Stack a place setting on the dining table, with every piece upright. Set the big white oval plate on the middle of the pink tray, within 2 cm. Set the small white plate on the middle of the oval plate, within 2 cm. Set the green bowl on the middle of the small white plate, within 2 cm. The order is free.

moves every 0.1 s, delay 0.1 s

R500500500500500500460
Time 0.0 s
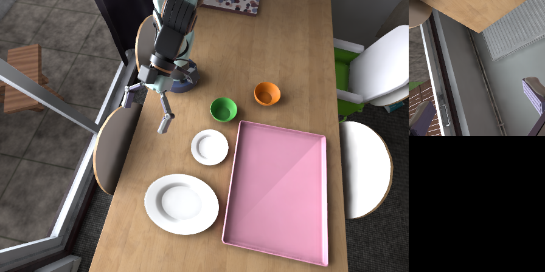C572 R470589285458561433580491441092e474535377

R501503500500501499460
R503509499499502496460
R507519498499505492460
R511529496498507488460
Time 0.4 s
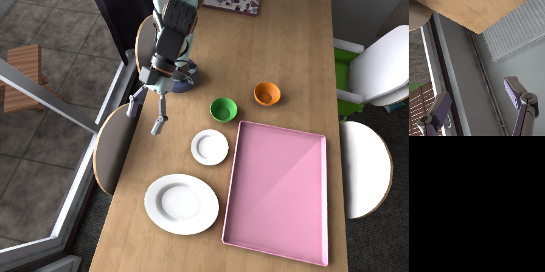C572 R470590285458562434579489440052e474535377

R515539495498510484478
R517547494497512482500
R518553493497513480500
R519557493496513480500
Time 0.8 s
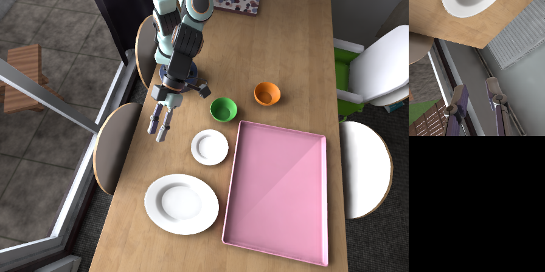C572 R475603283462567436568474432022e477536371

R519560493495514481500
R519563493494514481500
R519563492493514482500
R517562492492513482500
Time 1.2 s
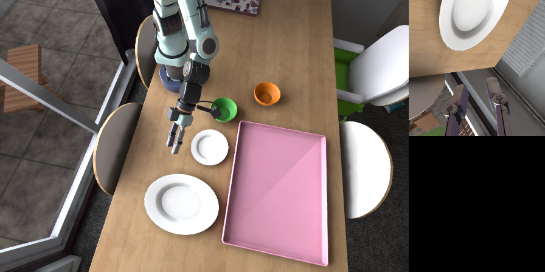C572 R481623281467571438549456424022e484540358

R515558493490513482500
R512555494488512483500e520530457
R510550495487512483500
R508545495487511483500
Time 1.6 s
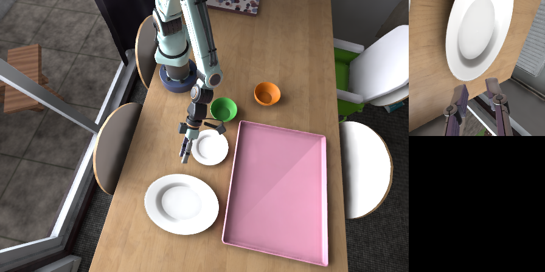C572 R486643278472570434527440425022e491548343

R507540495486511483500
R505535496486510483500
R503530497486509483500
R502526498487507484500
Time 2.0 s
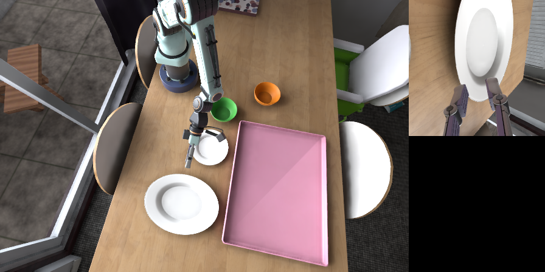C572 R488656277476564426505425434022e498560332

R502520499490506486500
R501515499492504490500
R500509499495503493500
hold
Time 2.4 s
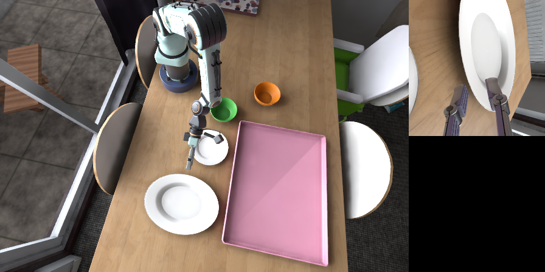C572 R489663276481558421489418443022e502570326

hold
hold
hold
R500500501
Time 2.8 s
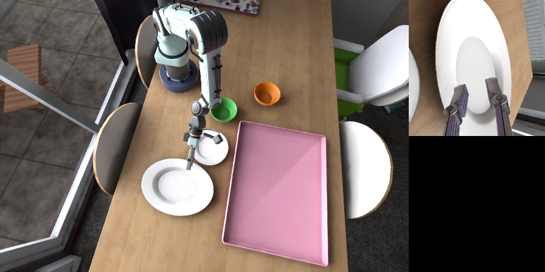C572 R489664276481557420487418445022e503572325

R499500507501500500500
R497500515502501500500
R495501526504502499500
R493502533505502499500
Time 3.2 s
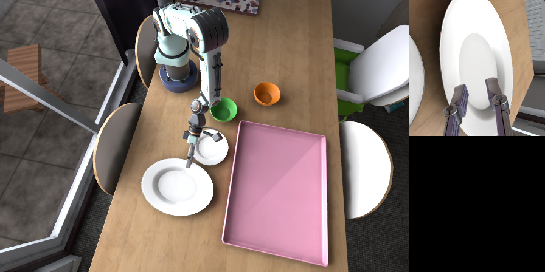C572 R488664279481558421486419444022e504571326

R494503531504502499500
R494505523
R495510509e504511494
R495516496
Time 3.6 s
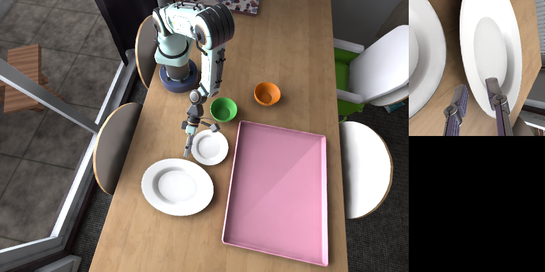C572 R486665288480561424484421441022e506571328

R495520486
R495521482
R495516480
R495510481
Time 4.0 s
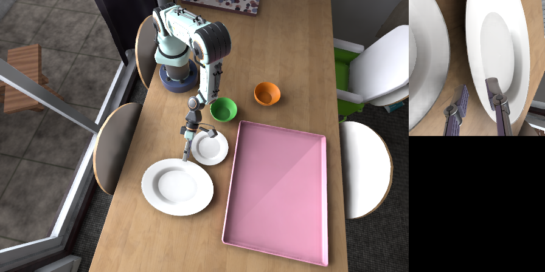C572 R484671284480561424484421441022e505577323

R495505482
R496502484
R497501488
hold
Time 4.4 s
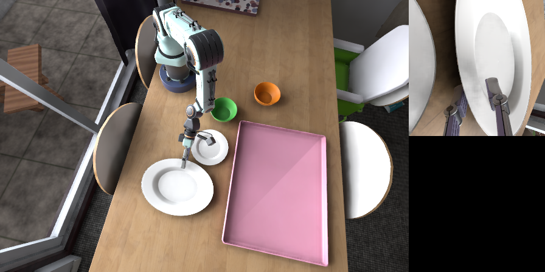C572 R483673278480561424484421441022e502578321

hold
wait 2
R500499500500500500477
hold
hold
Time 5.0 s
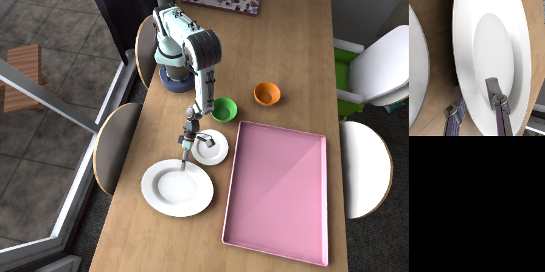C572 R483673277480561424484421441022e501578320

hold
hold
hold
hold
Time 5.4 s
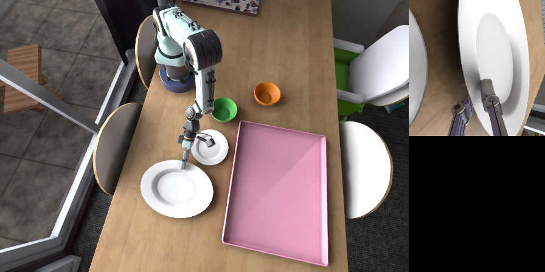C572 R483673277480561423484420441009e501578320

hold
R500494501
R501486501
R503475500501500500500
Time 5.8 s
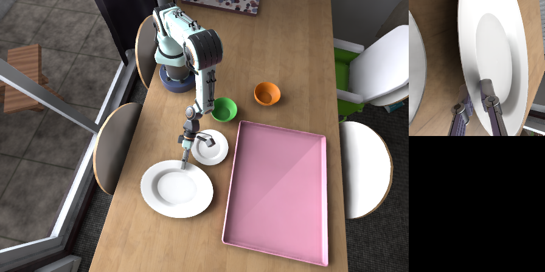C572 R483673277480560423485420442009e501578321

R508467498500500500500
R521462497498500500500
R535462496497499501500e506471525
R549465496496498501500
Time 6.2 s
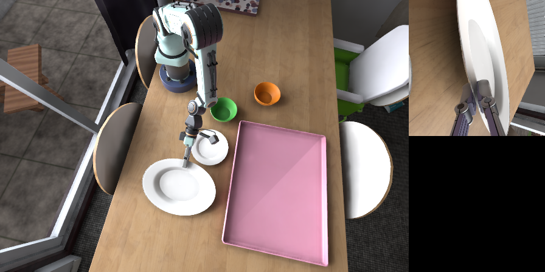C572 R486661277479559422485419443003e501569326

R557471496496496501500
R562477497495495501500
R564483498496494500500
R565489499497494500500
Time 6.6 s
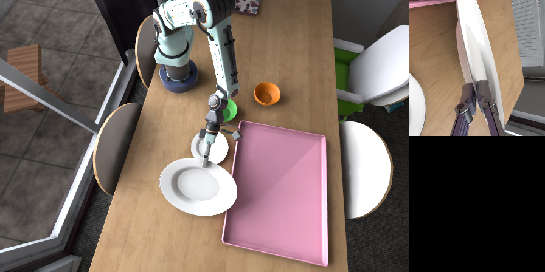C572 R505652276482556420488417445003e506563334

R566493500497493500500
R566497500498492500500e524514508
R567499501498492500500e523516507
R566501502498492500500e523518506
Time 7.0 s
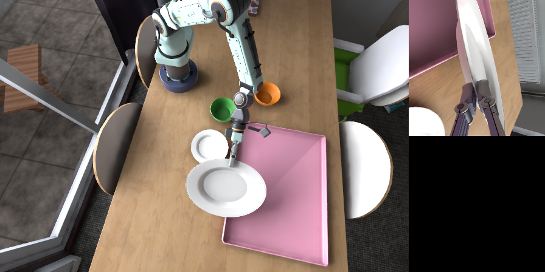C572 R527650275488555417492417445003e514565338

R566502502498492500500
R566504502499491500500
R565506502499490500500
R561507503500490500500
